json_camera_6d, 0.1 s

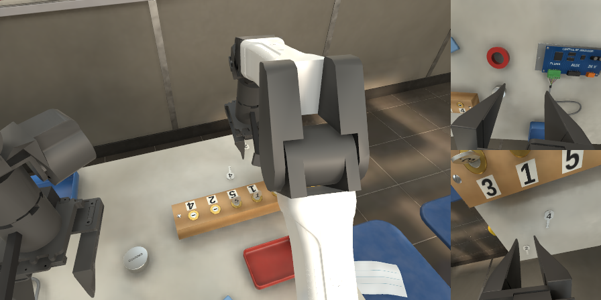R 57 9 648, -2 55 83, -98 17 -14, 30. L -217 192 366, 3 73 69, -98 14 -11, 75. Camera 492, -2 -73 -68
{"right": {"position": [0.057, 0.009, 0.648], "rotation": [0.218, 0.816, -0.535, -0.976, 0.170, -0.139], "gripper": 0.030}, "left": {"position": [-0.217, 0.192, 0.366], "rotation": [0.177, 0.671, -0.720, -0.984, 0.142, -0.109], "gripper": 0.075}}

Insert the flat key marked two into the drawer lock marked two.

{"right": {"position": [0.056, 0.000, 0.667], "rotation": [0.203, 0.835, -0.511, -0.979, 0.156, -0.134], "gripper": 0.030}, "left": {"position": [-0.217, 0.192, 0.366], "rotation": [0.176, 0.671, -0.720, -0.984, 0.141, -0.109], "gripper": 0.075}}
